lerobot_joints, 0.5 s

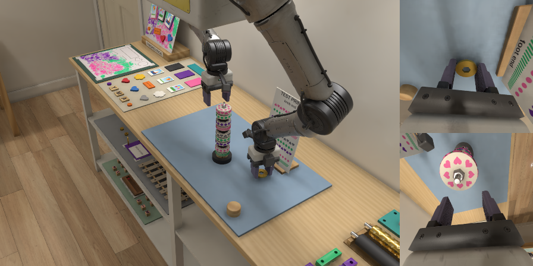R joints -42 26 -71 120 -32 -83 -7, -115 -57 1032, 0 0 -100, 99 -16 0, 61. L joints -26 29 -81 82 -28 -52 -7, -159 155 835, 0 0 -100, -96 27 0, 41. Torso joints 759. Camera 592 902 1737, -45 -68 -58, -83 55 0
{"right_j1.pos": -42.3, "right_j2.pos": 25.7, "right_j3.pos": -70.7, "right_j4.pos": 119.9, "right_j5.pos": -32.3, "right_j6.pos": -82.7, "right_j7.pos": -7.1, "right_grip.pos": 65, "left_j1.pos": -26.3, "left_j2.pos": 29.2, "left_j3.pos": -80.8, "left_j4.pos": 81.8, "left_j5.pos": -27.6, "left_j6.pos": -52.4, "left_j7.pos": -6.8, "left_grip.pos": 44, "t1.pos": 759.3}

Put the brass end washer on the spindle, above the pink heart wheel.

{"right_j1.pos": -37.9, "right_j2.pos": 37.8, "right_j3.pos": -71.3, "right_j4.pos": 119.0, "right_j5.pos": -22.7, "right_j6.pos": -55.9, "right_j7.pos": -4.9, "right_grip.pos": 76, "left_j1.pos": -28.9, "left_j2.pos": 33.6, "left_j3.pos": -82.4, "left_j4.pos": 101.7, "left_j5.pos": -26.8, "left_j6.pos": -67.4, "left_j7.pos": -11.8, "left_grip.pos": 41, "t1.pos": 759.9}
